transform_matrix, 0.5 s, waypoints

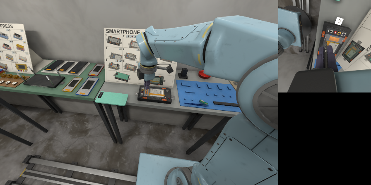R 381 209 99, 0 -1 -100, 90 44 0, 7. Base. Head 8 46. Camera 19 196 427, 69 10 -72, 14 -99 0
matrix: -0.440 0.898 0.001 0.381 0.898 0.440 -0.010 0.209 -0.009 -0.003 -1.000 0.099; gripper: 0.007
base: 0.000 0.000 0.000
head: 0.141 0.802

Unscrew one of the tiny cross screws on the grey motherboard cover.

matrix: -0.793 0.609 -0.011 0.383 0.609 0.793 -0.007 0.208 0.004 -0.012 -1.000 0.104; gripper: 0.000
